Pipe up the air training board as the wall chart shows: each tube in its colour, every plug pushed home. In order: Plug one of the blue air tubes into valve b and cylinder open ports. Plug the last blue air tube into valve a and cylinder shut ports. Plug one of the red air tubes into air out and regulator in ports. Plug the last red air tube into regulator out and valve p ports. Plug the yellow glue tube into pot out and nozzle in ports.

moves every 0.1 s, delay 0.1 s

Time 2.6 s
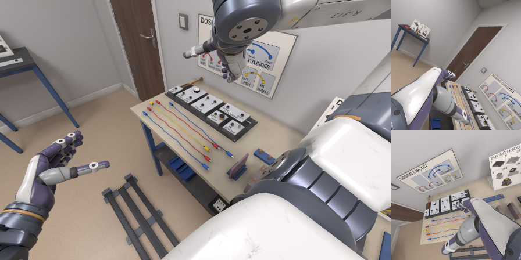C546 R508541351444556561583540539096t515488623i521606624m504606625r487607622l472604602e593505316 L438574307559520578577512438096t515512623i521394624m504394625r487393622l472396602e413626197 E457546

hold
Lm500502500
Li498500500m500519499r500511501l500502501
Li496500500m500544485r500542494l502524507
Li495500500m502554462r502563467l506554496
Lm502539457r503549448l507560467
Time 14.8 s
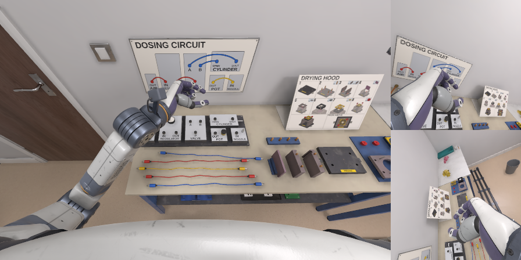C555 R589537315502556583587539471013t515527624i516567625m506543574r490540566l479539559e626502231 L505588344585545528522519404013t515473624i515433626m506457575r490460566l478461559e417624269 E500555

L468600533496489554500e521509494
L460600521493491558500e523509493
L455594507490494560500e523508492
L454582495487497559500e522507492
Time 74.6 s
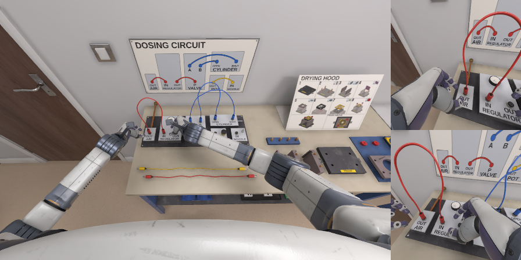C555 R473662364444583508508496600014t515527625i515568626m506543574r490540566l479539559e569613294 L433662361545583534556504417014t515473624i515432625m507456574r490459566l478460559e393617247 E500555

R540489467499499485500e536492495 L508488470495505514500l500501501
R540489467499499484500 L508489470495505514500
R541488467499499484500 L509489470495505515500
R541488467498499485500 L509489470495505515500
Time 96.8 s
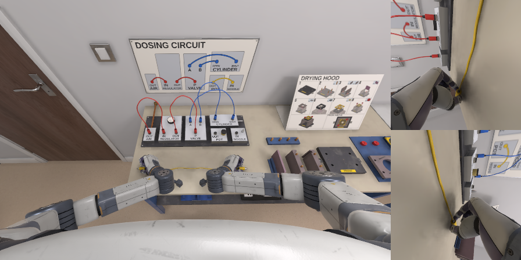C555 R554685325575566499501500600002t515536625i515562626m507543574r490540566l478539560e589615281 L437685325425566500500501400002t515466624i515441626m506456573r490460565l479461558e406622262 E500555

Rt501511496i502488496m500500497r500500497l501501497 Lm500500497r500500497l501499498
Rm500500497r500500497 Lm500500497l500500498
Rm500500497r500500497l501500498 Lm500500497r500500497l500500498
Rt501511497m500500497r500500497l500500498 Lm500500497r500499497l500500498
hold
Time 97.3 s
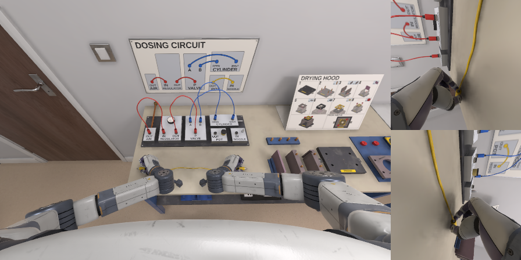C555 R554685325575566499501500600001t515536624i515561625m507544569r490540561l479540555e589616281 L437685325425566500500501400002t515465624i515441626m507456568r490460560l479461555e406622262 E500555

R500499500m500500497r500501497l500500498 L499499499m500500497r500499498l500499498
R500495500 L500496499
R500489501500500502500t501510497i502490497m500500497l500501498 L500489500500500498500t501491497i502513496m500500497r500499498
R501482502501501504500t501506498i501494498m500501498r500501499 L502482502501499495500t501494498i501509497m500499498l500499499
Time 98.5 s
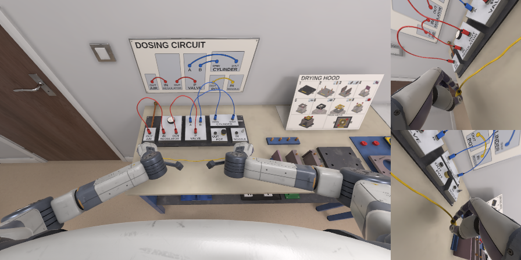C555 R556666330545589499511496599002t515535625i515561625m507544566r490542559l478541554e608604279 L446666330455589499508503400003t515467624i516442626m507455566r490458559l479460553e398617262 E500555

R514482522499506519500 L527482522498495481500
R515484523498506519500 L529484523497495481500
R515485524498506519500 L531486524497495481500
R515487525498506519500t501507498m500500501 L532488525497494481500
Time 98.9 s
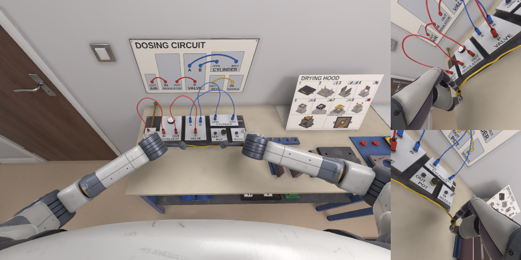C555 R561658340516599494520503598002t515535625i515561625m507544566r490542559l478541554e619594274 L459658340485599493516496401003t515467624i516441626m507455566r490458559l479460553e406620268 E500555

R514489524498507519500t501506498 L534490524497493482500
R513491523497508518500 L535492522496493482500e526504516
R512492520497508518500 L538493520496493482500r500500501e527504515
R509494518497508517500 L539494517496492482500e529505512
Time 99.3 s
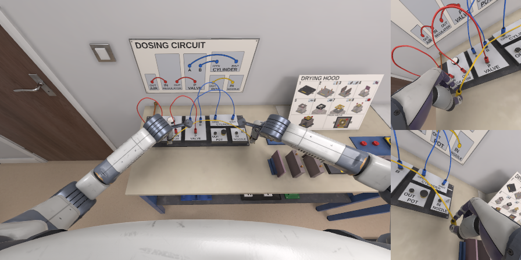C555 R565654349492599490528512595002t515536624i515562625m507544566r490542559l478541554e623591273 L473655348509599489523487403003t515467624i516441626m507455566r490458559l479460553e414621274 E500555

R506496515497509517500 L541496515496492482500
R502497514498510517500 L544497514497491482500
R497499512499510517500 L548499512498491483500t501492498i501508497r500500499e524498512
R492500510500509516500 L550500511500491484500t501493499i501507498e515493517
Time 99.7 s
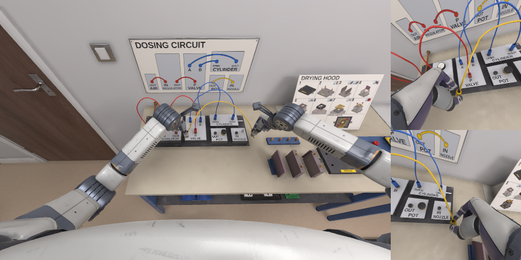C555 R566652356463592489536525590002t515536624i515562625m507544566r490542559l478541554e624589272 L494652356539591486529473408003t515467624i516441626m507455566r490458559l479460553e430623279 E500555

R488502511503508514500 L550502513502492485500t501492498i501508498e519496512
R484505513507507512500 L549505514506493487500t501491497i501509497m500500499e529502503
R484509515511506510500 L545508516511495490500t501490497i502511496m500500498r499499499l500499499e529505497
R486512517515504507500 L537512517515497493500t501489497i502512496r499499498l500499498
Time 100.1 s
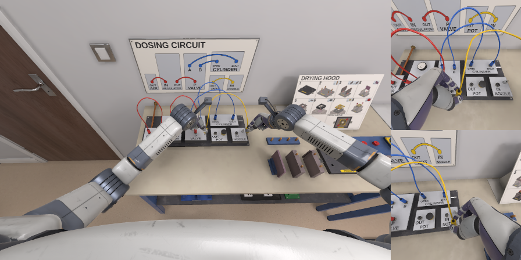C555 R561652361446584498540528587002t515536624i515562625m507544566r490542559l478541554e623592271 L513653361556582493533470411003t515466624i516441626m507455566r490458559l479460553e437622282 E500555

R490515516517502503500t500507498i501493498 L525515516517498496500t501488497i502513496m500500498
R493518514518501502500t500508498i501492498m499500499r499500499 L514518513518499498500t501487496r500499498
R496519510516500501500t501509497i502491497m500500498r499500498l501501499e488520490 L506519510516499500500
R499517506512500500500t501510497i502490497m500501498r500501498l500501498 L501518507512500500500t501488496m500500499
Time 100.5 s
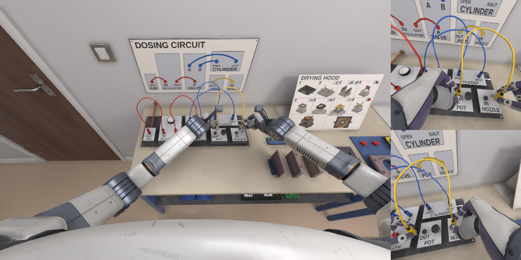C555 R556658368441578518542511590002t515536624i515561625m507544566r490542559l478541554e618601268 L525658368562577513534488407003t515466624i516442626m507455564r490457557l478459552e445624280 E500555

R500513504507500500500t501511497i502489497m500501498r500501498 L500514504508500500500
R500510503503501500500t501510497i501490497r500501498 L499510502t501492498i502510497
Rt500506498i500493498r500500499 L499505501t501495499i501507498m500500501r500500501
R500502500t500505499i500494499m500499501r500499501l501500501 L499502501501500500500t501494499m500500502r500501502l500500501
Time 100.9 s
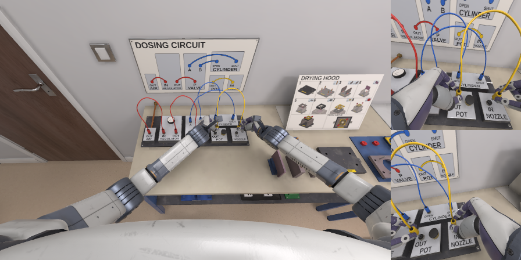C555 R556664371440576527542501591002t515536624i516561625m507545564r490543556l478542552e614607266 L526665371562575522534499406003t515466624i516441626m507455563r490457556l478459551e447626277 E500555

Rm500499502r500499502l501499501 Lt501493498m500501503l500501502
Rl501499502 Lr500501502
Rt501506498i501494498m500500502r500500501
hold
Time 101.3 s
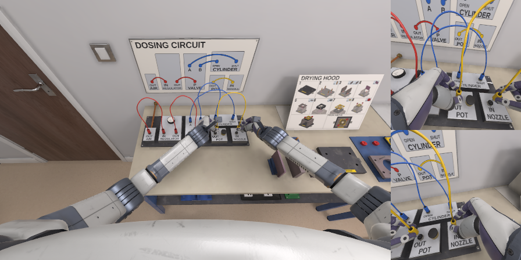C555 R556664371441576527542500591002t515536625i515561626m507544565r490542558l479541553e614607266 L526665371562575522534500406003t516467625i516441626m507456566r490458558l478460553e447626277 E500555

hold
hold
hold
hold
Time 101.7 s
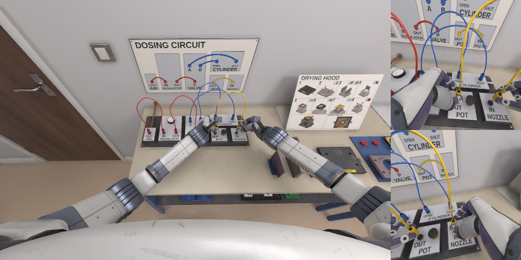C555 R556664371441576527542500591002t515536624i515561626m507544566r490542559l479541554e614607266 L526665371562575522534500406003t516467624i516441626m507456566r490458559l478460553e447626276 E500555

hold
hold
hold
hold
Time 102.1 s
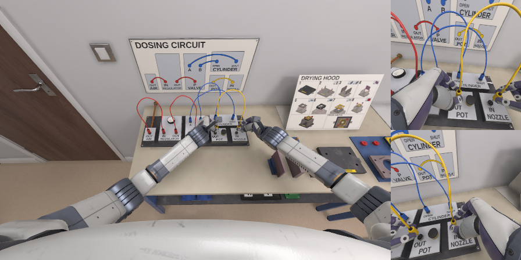C555 R556664371441576527542500591002t515536624i515561626m507544566r490542559l479541554e614607266 L526665371562575522534500406003t516467624i516441626m507456566r490458559l478460553e447626277 E500555

hold
R500504500501500499500 L499504500501500502500
R500509499502500498500 L499509500502500503500
R500511499502500498500 L499511499502500503500
R500509499 L500509499
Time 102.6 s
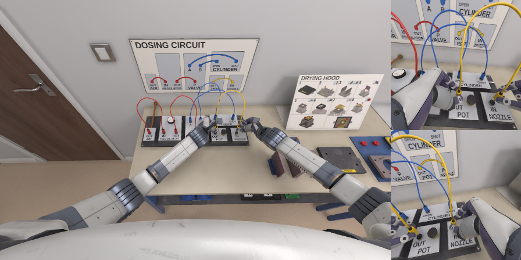C555 R556666371441576528542499591002t515536624i515561626m507544566r490542559l479541554e613608265 L525667371560576523534502406003t516467624i516441626m507456566r490458559l478460553e447626276 E500555

R500506500 L500506500
R500505500 L500505500
hold
hold
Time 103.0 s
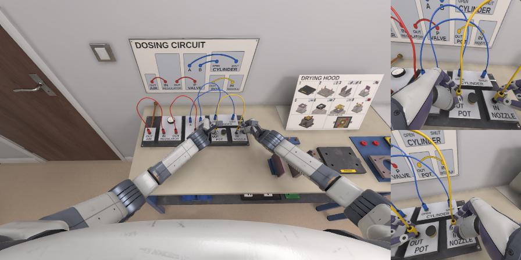C555 R556669371442576529542497591002t515536624i515561626m507544566r490542559l479541554e611610264 L525669371559577524534503406003t516467624i516441626m507456566r490458559l478460553e448626276 E500555

Lt500492498i502508498l501500500
Lt499493498i501507498
Lt500492498i501508498
Rt500506498i501493498 Lt500491498i501510497r500499499
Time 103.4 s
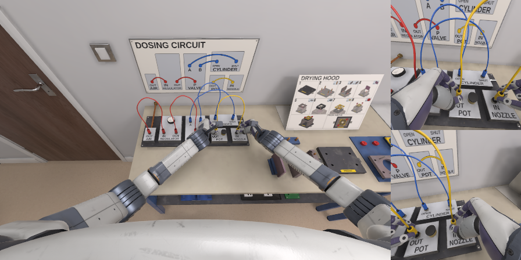C555 R556669371442576529542497591002t515536624i516561626m507544566r490542559l479541554e611610264 L525670371559577524534503406003t516466624i516441626m507456566r490458559l479460553e448626276 E500555

Rt500508498i501492498m500500499l500500499 Lt500490497i501511496m500499498r500499498l500499499
R500501501t500507498i501493498r500500499 Lt500489497i502512496l500499498
Rt500505498i501494498 Lt500487496i502513496m500499498r500499498
Rt500506498i501493498
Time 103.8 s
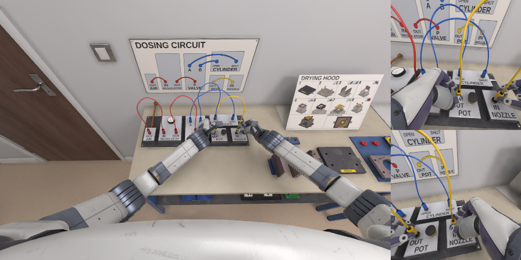C555 R556669371442576529542497591002t515536624i516561626m507544566r490542558l478541553e611610265 L525670371559577524534503406003t516466625i516442626m507455564r490457557l478459552e448626276 E500555

Rt500508498i501492498 L500501501m500500499
Rt500506499i501495499 Lt501488496
Rt500506498r500500501
Rt500507498i501493498
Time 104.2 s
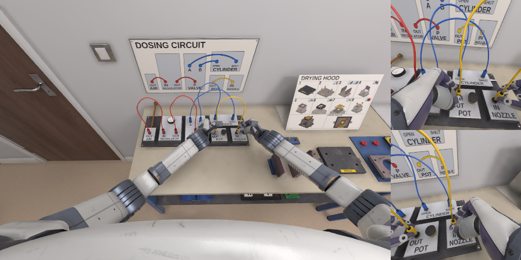C555 R556669371442576529542497591002t515536624i516561626m507544565r490542558l478541553e611610265 L525670371559577524534503406003t516466624i516442626m507455563r490457557l478459551e448626276 E500555

Rr499500500
Rt499505498i500494498
Rm500500501l500500501
Rr500500501
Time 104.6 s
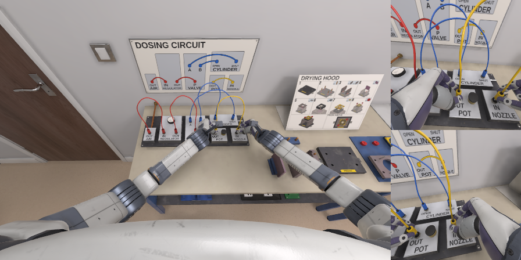C555 R556669371442576529542497591002t515536624i516561625m507544565r489542558l478541553e611610265 L525670371559577524534503406003t516466624i516442626m507455563r490457557l478459551e448626276 E500555

Rt500506499i501495499l501500501
R500501500t500508498i501493498 Lt501483494i503518493
R500502500t501513496i502487496 L501502499t502472488i505529486m499500501r500501500
R500503500t501518493i503481493m500500499r500500498l500501499 L501503499t504465483i508536480
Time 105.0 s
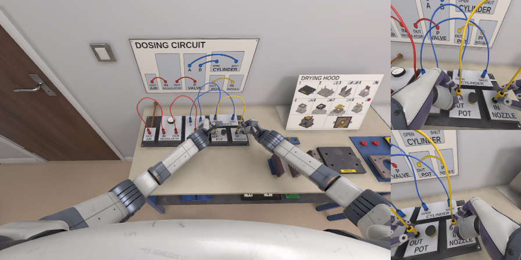C555 R556669371442576529542497591002t515536624i516561625m507544566r490542559l479541554e611610265 L525670371559577524534503406002t516466624i516442626m507455563r490457557l478459551e448626276 E500555

R500504500t502522491i504478491m500501498r500501498l500501498 L501504499t504464482m500500499
R500505499t503525489i505475489m500501498r500501498 L501505499r500499499
R500506499t503528488i505472487m500501498r500501498 L501507498
R499507499t503531486i506469485l500500499 L501508498
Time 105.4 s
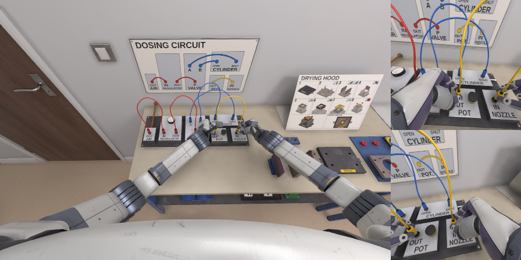C555 R556670371442576529542497591001t515537624i515561625m507545565r490543558l478541552e611610265 L525670371559577525534504406001t515465624i516442626m507455563r490458557l478459551e449626276 E500555

R499509499t504534483i507466482 L501508498e500500500
R499508499t504533483 L500509497
R500510498m500500499 L500511497
R500511498 L501513496
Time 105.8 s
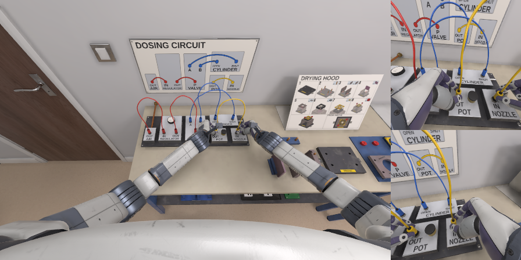C555 R556671371442576530542497591000t516538624i516561625m507545563r490543556l478541551e610611264 L526671371560576525534504406001t515464624i516442626m507455563r490457556l478459551e449626276 E500555

R499513498 L501515496
R499514498 L501516496t504467483i508537479
R499515497 L501517496
R499513497 L501517496
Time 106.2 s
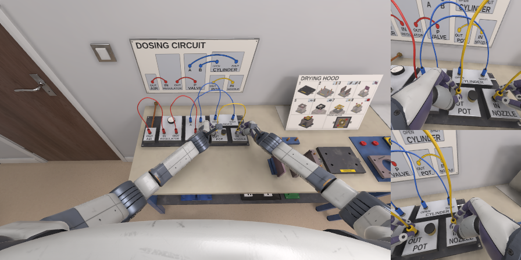C555 R556672371442576530542496591000t516538624i516561625m507545563r490543556l478541551e609612265 L526672371560576526534505406000t516463623i516441626m507455563r490457556l478459551e450627276 E500555

R499513497 L501515496
R499512497 L501513496
R499507498 L501508497
R499504499 L500505498
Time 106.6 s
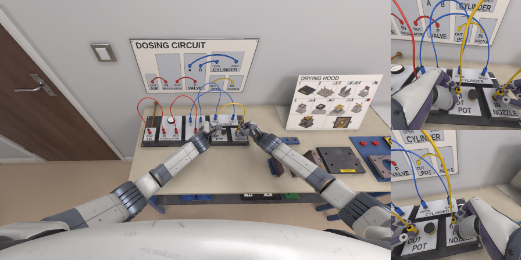C555 R556673371442575531542496591000t516539623i516561625m507545563r490543556l478541551e609612264 L526673371560576526534505406000t516462623i516440627m507455563r490457556l478459551e450627275 E500555

R499503499 L500504498
hold
hold
hold
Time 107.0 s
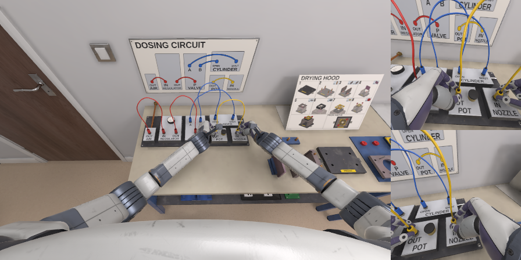C555 R556672370442576530542497591000t516538624i516561625m507545562r490543556l478541551e609612264 L525673370559576525534504406000t516463623i516440626m507455563r490457556l478459551e449627275 E500555

hold
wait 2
R500503499t503524489i504475489 L500504498t503477490i505529487
R500502499t501507498i501492498 L500502498t500493498i501509498
R499501499t500499500i499501500 Lt500501500i500499500
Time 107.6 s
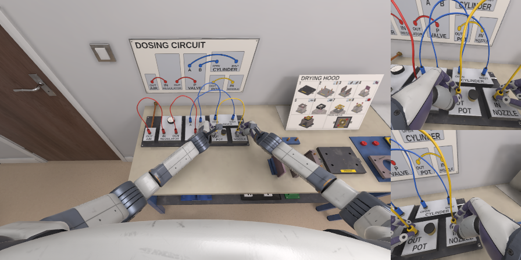C555 R556672370442576530542497591000t516538624i517561625m507545562r490543556l478541551e609612264 L525673370559577525534504406000t516463623i516440627m507455563r490457556l478459551e449627275 E500555

Rt499497500i498503500 L501501498t500503500i499497500
R499501499t499494500i499504500m500500501 Lt500505500i499495499m500500501r500500501
R500500500t499489500i499506499m500500502r500500503l500500503 Lt499510500i499493498m500500502r500500503l500501504
R500499500t500492500i500506499m500498507r500498506l500499503 L500499500t500507501m500501507r500502506l500501503
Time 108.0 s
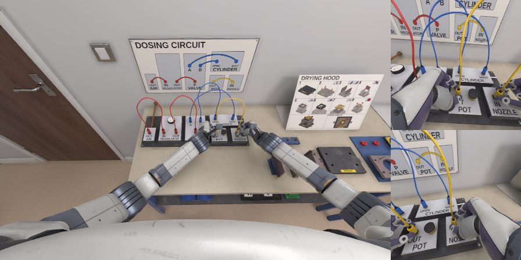C555 R556672370442576529542497591006t516535624i515566626m507545563r490543556l478541551e609612263 L526673370559577524534503406006t516466623i515435627m507455563r490457556l478459551e449627274 E500555

R501498500i500501500m499500506r500499503l501498506 L499498500i500498499m500501504r500501503l501503504
R503495499t500499500i500498500m499500506r500497504 L496495499i500502500m500502505r500503504l501501504
R506491497m500500502r500499505l500500503 L493491497t500501500m500501504r500502504l501500504
R511485491i500498500m500500502l500500502 L488485493m500501504e482502496
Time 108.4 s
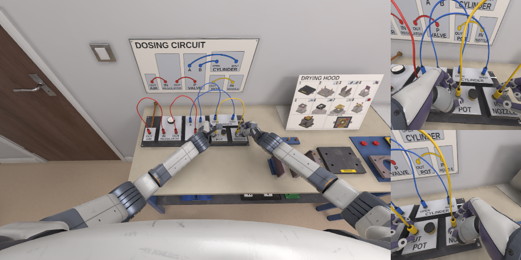C555 R556671370442576529542497591015t516527624i515569625m506544570r490541561l478539557e610611263 L525672369559577524534503406014t515473624i515431625m507457569r490459562l479461556e448627274 E500555

R516480485m500500502r500500502 L484479487l500500502e476504492
R520476475r500500501 L480476477m499500502r500499501e472506485
R520475467m500500502l501500501e531473474 L480475468500500500500m499499502e471507478
R519477460m500500502e529472469 L481477461e472506473
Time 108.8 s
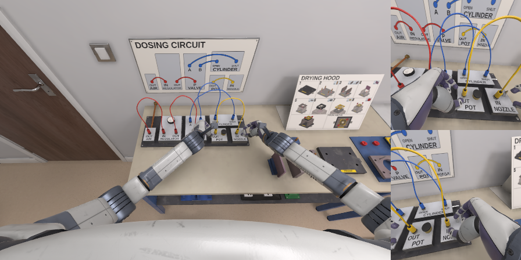C555 R564662362442576529542497591014t515527624i515568625m506544572r490540566l478539559e622602254 L517663362559577524534503406014t515474624i515432625m506458573r490460565l479461560e436629267 E500555

R518480455e526472464 L483480455m500499501e473506469
R516483453 L485483453e475505468
R515484453 L485484453
R513486459 L487486459
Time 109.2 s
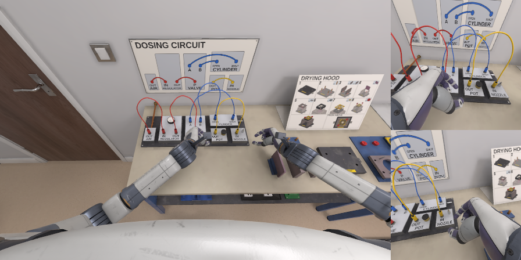C555 R571654343443576529542497590014t515527624i515568625m506544574r490540566l479539560e632590239 L510654344559577525535504406014t515474624i515432625m506457574r490460566l479461560e425631254 E500555

R511488466 L489488465
R508492477 L493492476
R505495486 L495495485
R503498493 L498498494
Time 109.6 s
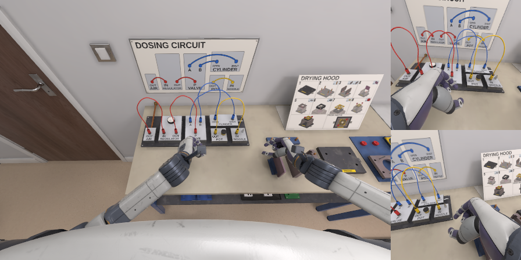C555 R575649331442576529542497591014t515527624i515568625m506544574r490540566l479539560e635582232 L506650332559577525535504406014t515474624i515432625m506457574r490460566l479461560e421632247 E500555

hold
hold
L500500500
hold
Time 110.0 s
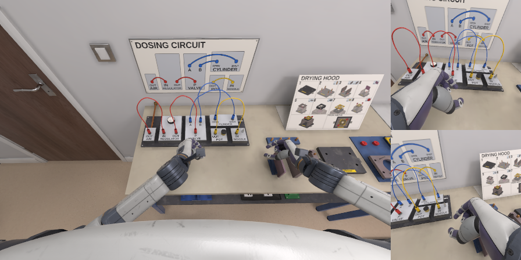C555 R576649329442576529542497591014t515527624i515568625m506544574r490540566l479539560e636581230 L506649330559577524534503406014t515474624i515432625m506457574r490460566l479461560e421631245 E500555

hold
hold
hold
hold
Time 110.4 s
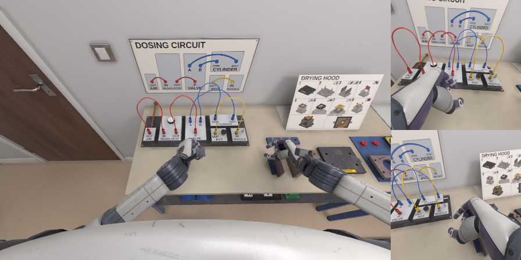C555 R576649329442576529542497591014t515527624i515568625m506544574r490540566l479539560e636581230 L506649330559577524534503406014t515474624i515432625m506457574r490460566l479461560e421631245 E500555

hold
hold
hold
hold
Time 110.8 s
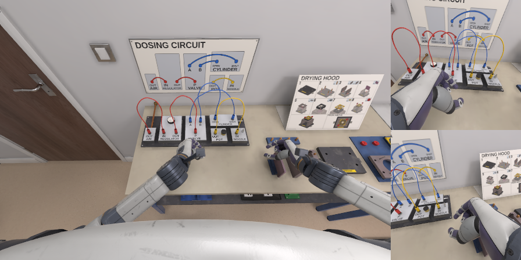C555 R576649329442576529542497591014t515527624i515568625m506544574r490540566l479539560e636581230 L506649330559577524534503406014t515474624i515432625m506457574r490460566l479461560e421631245 E500555

done
